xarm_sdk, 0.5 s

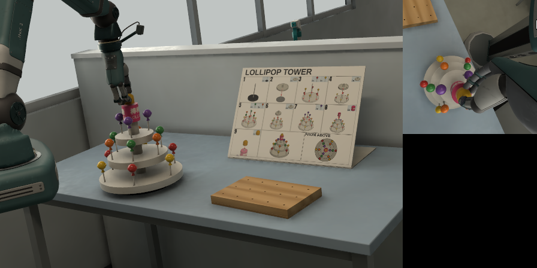R 426 362 280, 34 49 -80, -45 -66 -60, 18, tips 15 32 124, 21 64 125, 4 67 125. Base. Camera 30 -1349 598, 32 91 -26, 92 -36 -13
arm.set_servo_cartesian([425.7, 362.1, 279.5, -143.0, 0.0, -34.7])
arm.set_gripper_position(159)
arm.move_thumb(15.2, 32.4, 123.9)
arm.move_index(21.4, 64.2, 125.2)
arm.move_middle(3.8, 66.5, 125.4)
base.move(0.0, 0.0, 0.0)

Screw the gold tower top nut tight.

arm.set_servo_cartesian([426.7, 364.4, 278.3, -143.0, 0.0, -34.4])
arm.set_gripper_position(338)
arm.move_thumb(15.1, 20.9, 124.0)
arm.move_index(21.4, 75.0, 125.3)
arm.move_middle(3.8, 72.3, 125.5)
base.move(-0.1, 0.1, 0.0)
